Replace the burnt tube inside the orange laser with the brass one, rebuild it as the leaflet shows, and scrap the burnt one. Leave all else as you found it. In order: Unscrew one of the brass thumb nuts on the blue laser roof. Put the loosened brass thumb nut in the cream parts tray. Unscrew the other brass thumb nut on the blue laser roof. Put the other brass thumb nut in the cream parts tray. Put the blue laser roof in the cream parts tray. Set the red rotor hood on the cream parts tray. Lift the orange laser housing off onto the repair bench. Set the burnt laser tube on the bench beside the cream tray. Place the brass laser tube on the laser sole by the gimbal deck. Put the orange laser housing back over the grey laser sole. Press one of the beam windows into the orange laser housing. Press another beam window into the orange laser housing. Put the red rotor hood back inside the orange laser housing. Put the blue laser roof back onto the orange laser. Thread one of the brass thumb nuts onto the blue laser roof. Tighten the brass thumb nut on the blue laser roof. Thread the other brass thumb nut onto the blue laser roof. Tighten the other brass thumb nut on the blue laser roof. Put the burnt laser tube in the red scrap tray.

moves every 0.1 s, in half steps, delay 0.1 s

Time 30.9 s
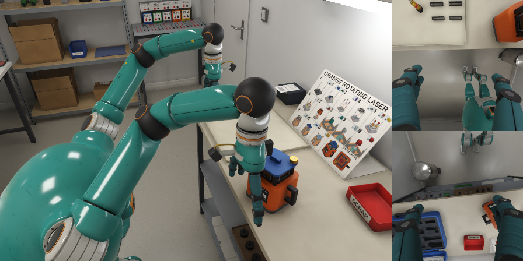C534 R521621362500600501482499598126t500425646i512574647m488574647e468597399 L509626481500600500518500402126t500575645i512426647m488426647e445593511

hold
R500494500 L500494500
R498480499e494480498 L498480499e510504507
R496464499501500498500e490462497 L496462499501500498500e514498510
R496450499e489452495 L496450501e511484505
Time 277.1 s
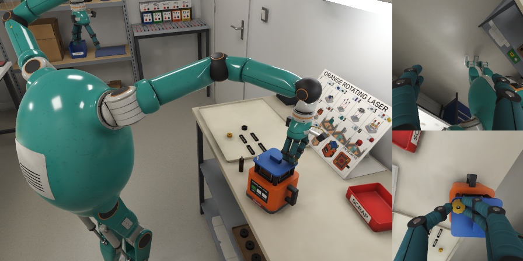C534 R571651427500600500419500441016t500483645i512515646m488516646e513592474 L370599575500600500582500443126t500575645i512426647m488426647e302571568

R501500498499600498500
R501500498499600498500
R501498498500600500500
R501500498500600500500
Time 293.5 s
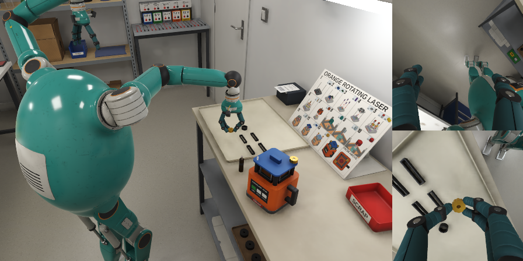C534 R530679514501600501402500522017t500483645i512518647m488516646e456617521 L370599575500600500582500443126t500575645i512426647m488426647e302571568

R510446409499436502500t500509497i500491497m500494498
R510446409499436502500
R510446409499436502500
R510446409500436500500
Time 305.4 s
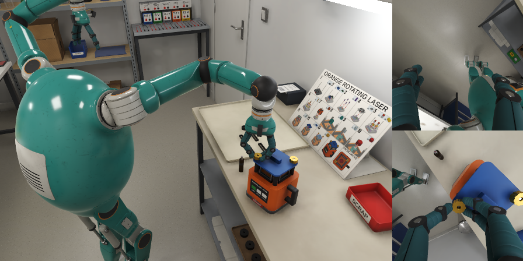C534 R542651431500600500594500466016t500483645i512517646m488516646e503602494 L370599575500600500582500443126t500575645i512426647m488426647e302570567

R500502500500564500500t500502499i500498499m500498499
R500500500500524500500t500499500i500501500m500501500
Rt500498500i500502500m500503500
Rt500497500i500503500m500504500
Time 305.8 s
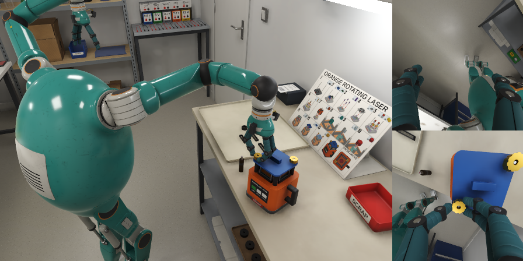C534 R542651432500600500567500426018t500482645i512518646m488517646e503604494 L370599575500600500582500443126t500575645i512426647m488426647e302570568

Rt500497500i500504500m500504500
hold
Rt500498500i500502500
hold
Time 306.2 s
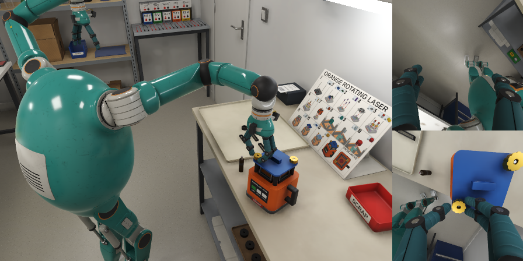C534 R542651432500600500567500426025t500479645i512522646m488521646e503604493 L370599575500600500582500443126t500575645i512426647m488426647e302570568

Rt500499500
Rt500499500
hold
Rm500501500
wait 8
R500500500500456500500e498490501
R501500498500410500500
R499500498500390500500
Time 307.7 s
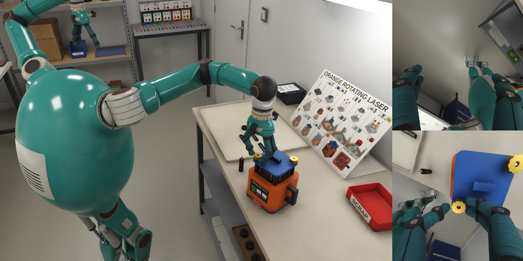C534 R542651432500600500576500435028t500477645i512522646m488522646e503603494 L370599575500600500582500443126t500575645i512426647m488426647e302570568

R499502498499388502500
R501500498500390500500
R501500498500390500500
R501500498500390500500
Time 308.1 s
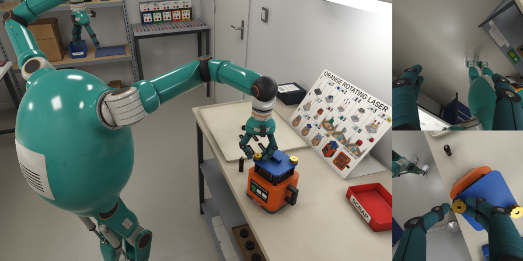C534 R542651431500600500599500511028t500477645i512522646m488522646e503600493 L370599575500600500582500443126t500575645i512426647m488426647e302570567

R501500498500388500500
R502498499500388500500
R502500501499390502500
R502500501499390502500
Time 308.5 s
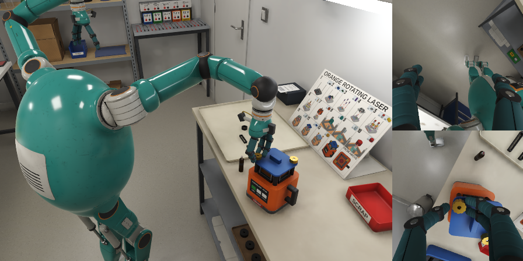C534 R542651431501600500560499580028t500477645i512522646m488522646e503597493 L370599575500600500582500443126t500575645i512426647m488426647e302570567

R502500499500388500500
R501500498500388500500
R502500501500390500500e496472499
R501500502500390500500
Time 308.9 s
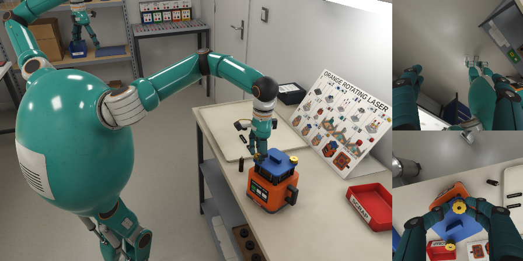C534 R543651431500600500482500598028t500477645i512522646m488522646e502594493 L370599575500600500582500443126t500575645i512426647m488426647e302570567

R501498502500388500500
R502498501500390500500
R500500500500390500500
R499500502500388500500
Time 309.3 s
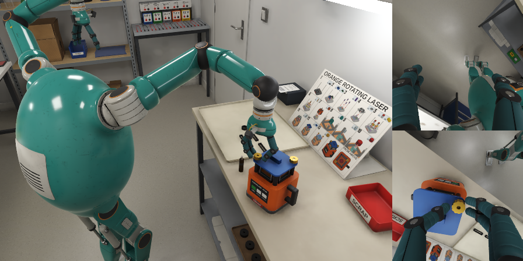C534 R543650431500600500416500554028t500477645i512522646m488522646e501588492 L370599575500600500582500443126t500575645i512426647m488426647e302571568

R499500502499388502500
R501500502499390502500
R501500502500390500500
R499500502500390500500
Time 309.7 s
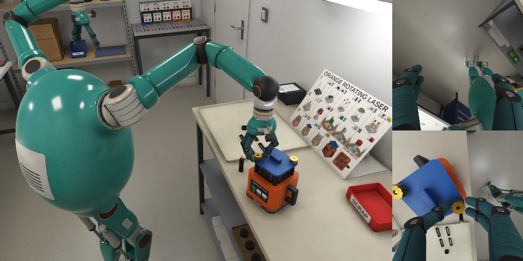C534 R543650431500600500403500475028t500477645i512522646m488522646e500582491 L370599575500600500582500443126t500575645i512426647m488426647e302571568

R498500501500390500500
R498500499500388500500
R498500499500388500500t500504500i500496500m500496500
R500498500500390500500t500505500
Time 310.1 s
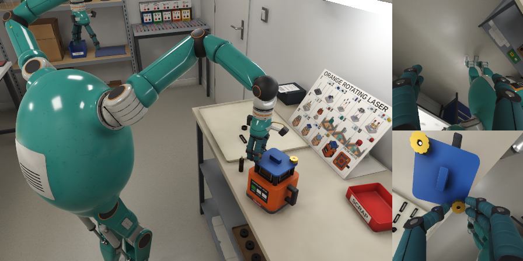C534 R543650432500600500452500412028t500477645i512522646m488522646e499575489 L370599575500600500582500443126t500575645i512426647m488426647e302571568

R498500501500396500500i500496500m500496500
R500500500500434500500t500504500i500496500m500496500
R500500500500484500500t500502500i500499500m500499500
R500500500500542500500t500505498i500497499m500497499
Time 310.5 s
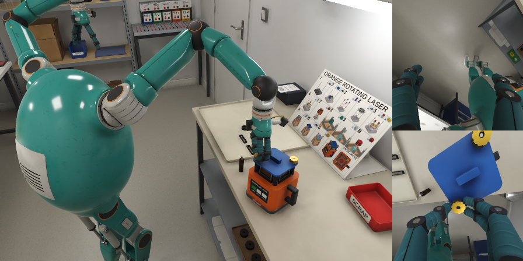C534 R543650432501600500519500402020t500481646i512518646m488518646e497569486 L370599575500600500582500443126t500575645i512426647m488426647e302571568

R500500500500586500500t500509496i500495498m500495498
R502500499500608500500t500511496i500494498m500493498
R502500499500612500500t500507498i500495499m500495499
R501498498500612500500t500507498
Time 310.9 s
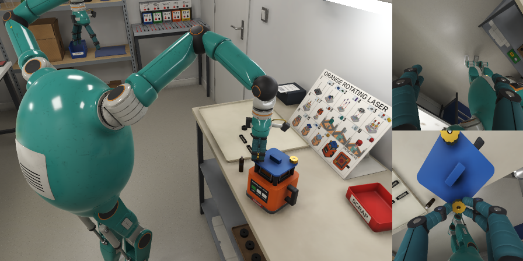C534 R543650432500600500468500405017t500483645i512517646m488517646e498574488 L370599575500600500582500443126t500575645i512426647m488426647e302571568

R501498496500610500500t500508497i500494498m500495498
R501500496500610500500t500510497m500494498
R501500496500612500500t500510496i500494498
R501498496500612500500t500511496i500493498m500493498
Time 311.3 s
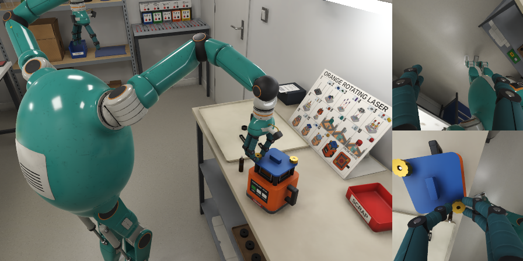C534 R543650432500600500409500458016t500483645i512516646m488516646e500581491 L370599575500600500582500443126t500575645i512426647m488426647e302571568

R499498496500610500500
R499500498498610499500
R499500498498612499500
R497498497500612500500
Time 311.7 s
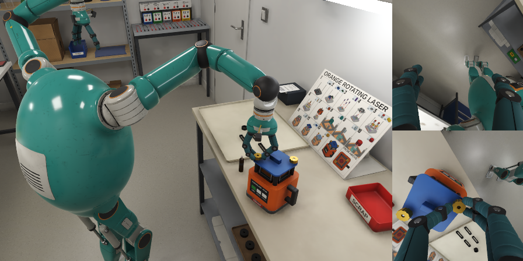C534 R543650431500600500407500538016t500483645i512516646m488516646e501588492 L370599575500600500582500443126t500575645i512426647m488426647e302571568

R497498497500612500500
R497500497500612500500e502516501
R496500499500612500500
R496498499500610500500
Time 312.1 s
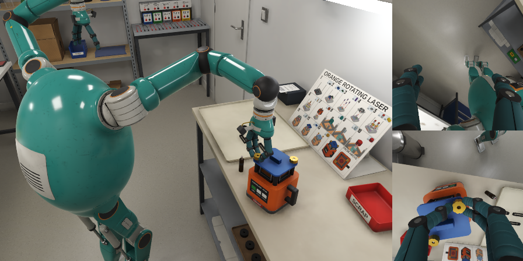C534 R543651431500600500466500594016t500483645i512516646m488517646e502593493 L370599575500600500582500443126t500575645i512426647m488426647e302571568

R498500499498610499500
R498498499498612499500
R498498499500612500500
R498500499500610500500
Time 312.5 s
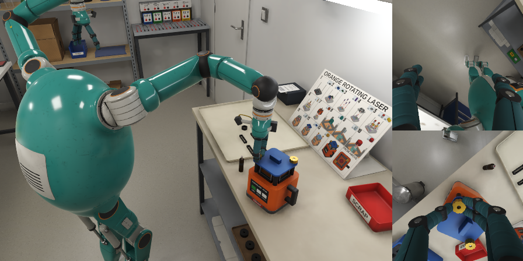C534 R543651431500600500545500589016t500484645i512517647m488517646e503597493 L370599575500600500582500443126t500575645i512426647m488426647e302570568

R498500501500610500500
R499498502500612500500
R499498502500612500500e499508502
R500500500498610499500
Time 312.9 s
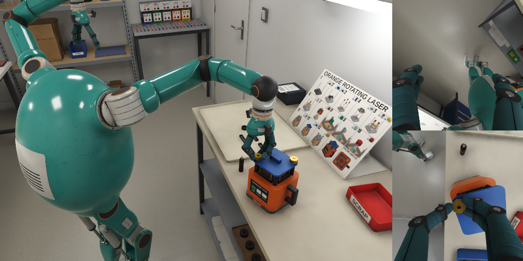C534 R542651431500600500596500528016t500484645i512517647m488517646e503601493 L370599575500600500582500443126t500575645i512426647m488426647e302570568

R500498500498610499500
R502498501500612500500
R502500501501604498500t500507498i500494498m500494498
R500498500498566499500t500503499i500498499m500498499
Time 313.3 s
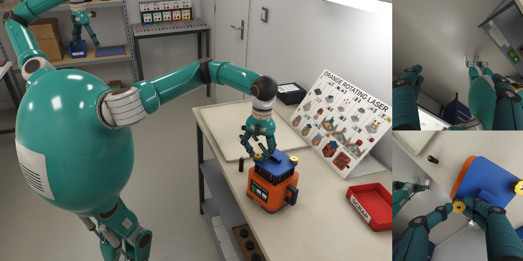C534 R542651432500600500586500448016t500483645i512517647m488516646e503603493 L370599575500600500582500443126t500575645i512426647m488426647e302570567

R500498500500524500500t500499500i500501500m500501500
R501500498500504500500t500498499i500503500m500503500
Rt500497499i500504500m500504500
Rt500497499i500504500m500504500
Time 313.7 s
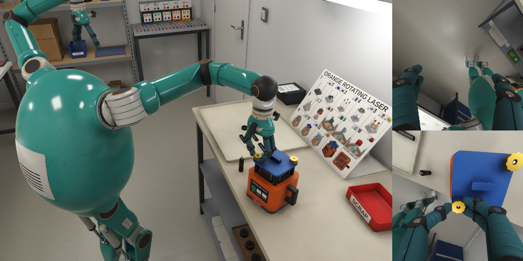C534 R542651431500600500567500426019t500481646i512518647m488517646e504604493 L370599575500600500582500443126t500575645i512426647m488426647e302570567

Rt500498500
R499500502
Ri500501500m500501500
Rt500499500
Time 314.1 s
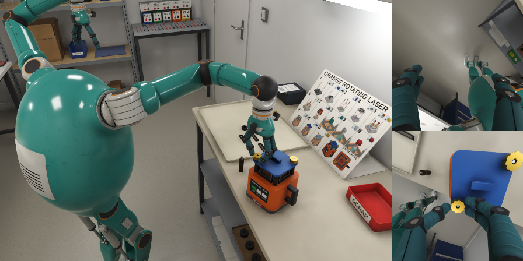C534 R542651431500600500567500426026t500478645i512521647m488521646e503604493 L370599575500600500582500443126t500575645i512426647m488426647e302570567

hold
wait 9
R500500500500454500500
R499500498500408500500
R499500498502392501500
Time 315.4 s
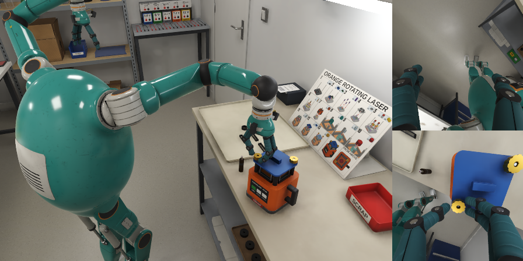C534 R542651432500600500576500435027t500477645i512522647m488521646e503604494 L370599575500600500582500443126t500575645i512426647m488426647e302570567

R501500498500390500500
R501500498500388500500
R500500500499388502500
R501500498499390502500e498478499
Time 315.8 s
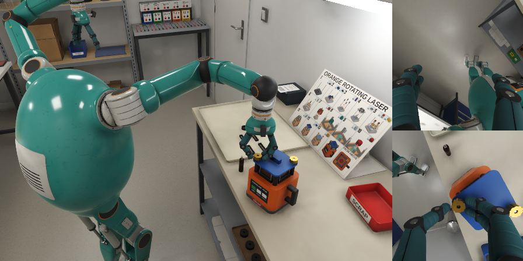C534 R542651431501600500599499511027t500477645i512522647m488522646e503601493 L370599575500600500582500443126t500575645i512426647m488426647e302570567

R501500498500390500500
R501500498502388501500
R501500498500388500500
R502500501500390500500
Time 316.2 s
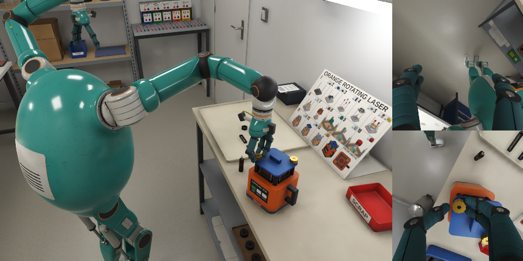C534 R542651431500600500560500580027t500477645i512522647m488522646e503597493 L370599575500600500582500443126t500575645i512426647m488426647e302571568

R502500501500390500500
R502500501500390500500
R502500501500388500500
R502500501500388500500
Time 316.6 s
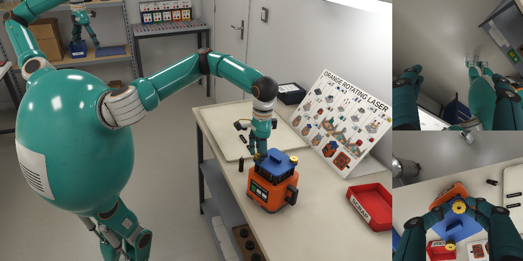C534 R543651431500600500482500598027t500477645i512522647m488522646e502593493 L370599575500600500582500443126t500575645i512426647m488426647e302571568

R502500501500390500500
R502500501500390500500
R501500502500388500500
R499500502500388500500
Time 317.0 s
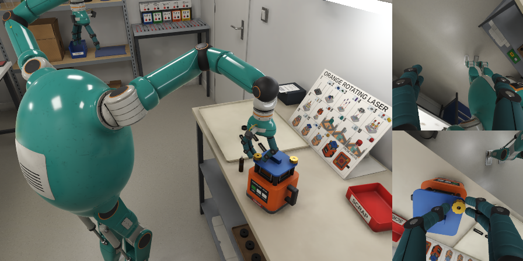C534 R543651431500600501416500554027t500477645i512522647m488522646e502589492 L370599575500600500582500443126t500575645i512426647m488426647e302571568

R499500502500390500500
R499500502500390500500
R499500502500388500500
R499500502500390500500
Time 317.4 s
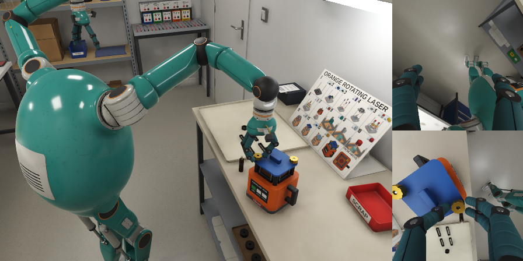C534 R543651431500600501403500475027t500477645i512522647m488522646e500583491 L370599575500600500582500443126t500575645i512426647m488426647e302571568

R499500502500390500500
R500500500500388500500
R498500499500388500500t500503500i500496500m500496500
R498500499500390500500t500504500i500495500m500495500
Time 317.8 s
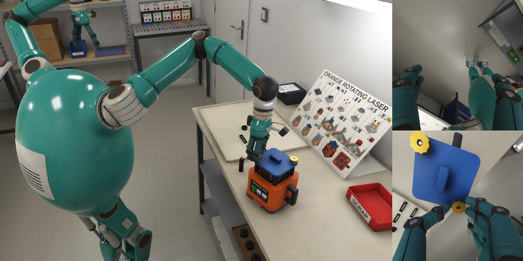C534 R543651432500600500453500412027t500477645i512522647m488522646e499577489 L370599575500600500582500443126t500575645i512426647m488426647e302571568

R498500501500398500500i500495500
R498500501500434500500t500504500i500496500m500496500
R500498500500484500500t500501500i500499500m500499500
R502500501500542500500t500505498i500496498m500496498
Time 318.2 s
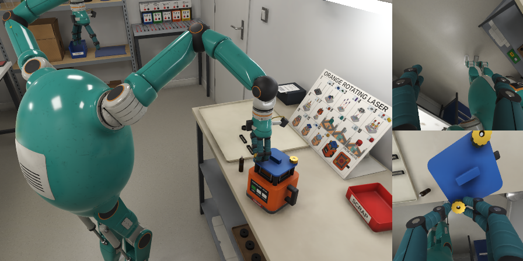C534 R542651432500600500519500402019t500481645i512518647m488517647e497571486 L370599575500600500582500443126t500575645i512426647m488426647e302570568

R502500499500586500500t500509497i500492497m500494498
R502500499500606500500t500510496m500493497
R502498499498612499500i500493498m500492498
R501498498498612499500i500493498
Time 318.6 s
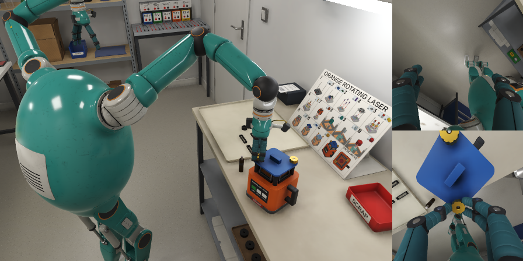C534 R543651432500600500469500405017t500482645i512516646m488516646e499575488 L370599575500600500582500443126t500575645i512426647m488426647e302571568

R501498498500612500500
R501498498500612500500
R501498498500610500500
R501500498498610499500
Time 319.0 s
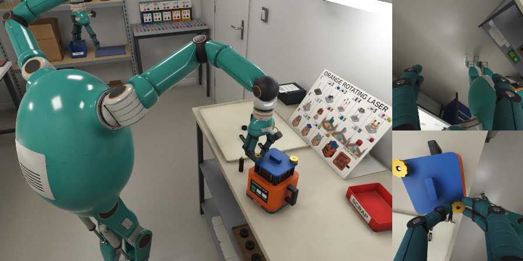C534 R543651431500600500409500459016t500482645i512516646m488516646e500583491 L370599575500600500582500443126t500575645i512426647m488426647e302571568

R501500498498612499500
R499498498501612498500
R499498496501610498500
R499498498500610500500
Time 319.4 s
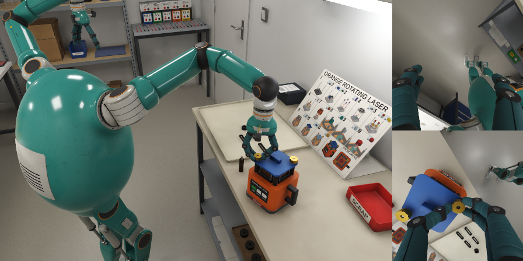C534 R543651431500600500408500539016t500482645i512516646m488516646e501589492 L370599575500600500582500443126t500575645i512426647m488426647e302571568

R499498498500612500500e504514501
R499498498500612500500
R499498498500610500500
R499498498498610499500
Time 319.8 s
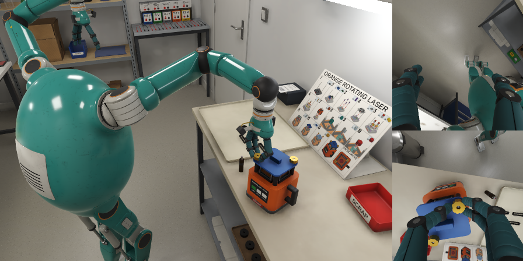C534 R543651431500600501466500594016t500482645i512516646m488516647e502593493 L370599575500600500582500443126t500575645i512426647m488426647e302571568

R498498499498612499500
R498498499500612500500
R498500499500610500500
R498498499500610500500
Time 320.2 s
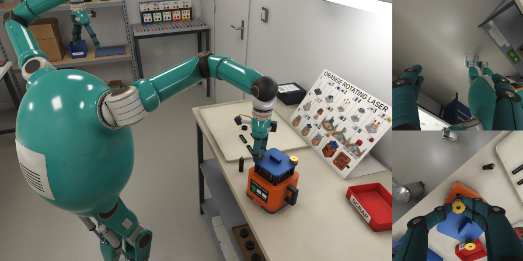C534 R543651431500600500545500589016t500483645i512516646m488516647e503597493 L370599575500600500582500443126t500575645i512426647m488426647e302571568

R498498499500612500500
R498498499500612500500e500508500
R498498499500612500500
R498498499500612500500
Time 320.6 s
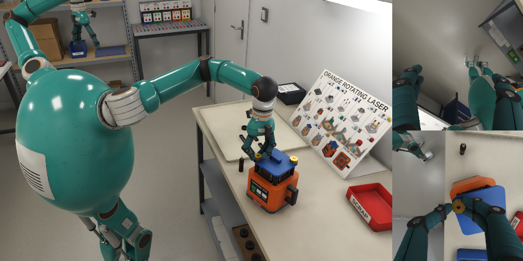C534 R542651431500600500596500528016t500482645i512516646m488516647e503601493 L370599575500600500582500443126t500575645i512426647m488426647e302571568

R500498500498610499500
R499498502498610499500
R500498500500604500500t500507498i500495498m500494498
R500498500500566500500t500502499i500498499m500498499
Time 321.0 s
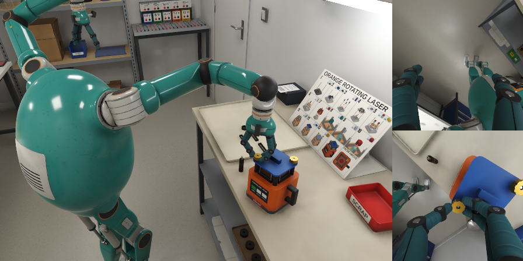C534 R542651432500600500586500449016t500482645i512516646m488516647e503604494 L370599575500600500582500443126t500575645i512426647m488426647e302570568

R500498500500524500500t500499500i500501500m500501500
Rt500498500i500503500m500503500
Rt500497500i500504500m500504500
hold
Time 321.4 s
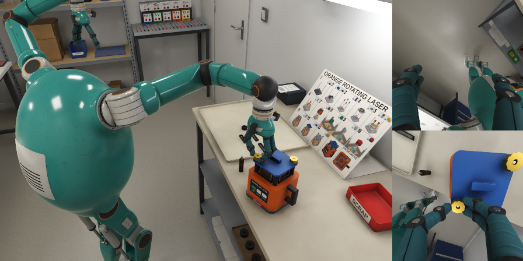C534 R543651431500600500567500426020t500480645i512517647m488517647e504604493 L370599575500600500582500443126t500575645i512426647m488426647e302570567

hold
Ri500503500m500503500
Ri500502500
Rt500499500
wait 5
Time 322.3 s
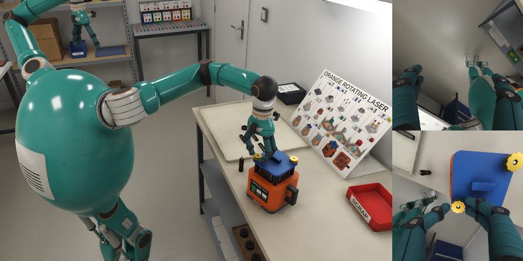C534 R542651432500600500567500426027t500477645i512522647m488522647e504604493 L370599575500600500582500443126t500575645i512426647m488426647e302570567

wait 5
R498500499500456500500
R499500498500410500500
R499500498500390500500
R499500498500390500500
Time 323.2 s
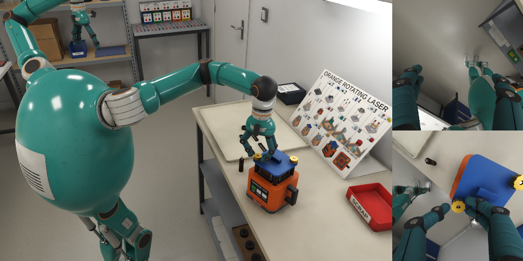C534 R542651431500600500592500460027t500477645i512522647m488522647e503603494 L370599575500600500582500443126t500575645i512426647m488426647e302570567

R501500498500390500500
R501500498501388502500
R500500500499388502500
R501500498500390500500
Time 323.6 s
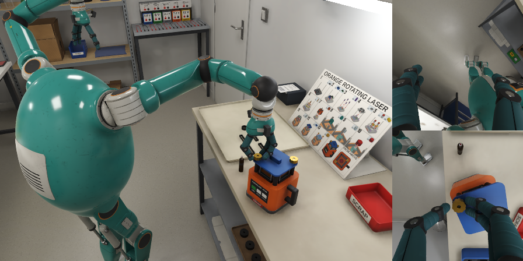C534 R542651431500600500591500541027t500477645i512522647m488522647e503601493 L370599575500600500582500443126t500575645i512426647m488426647e302570567

R501500498500390500500e498478499
R502500499500388500500
R502500501500388500500
R502500501500390500500
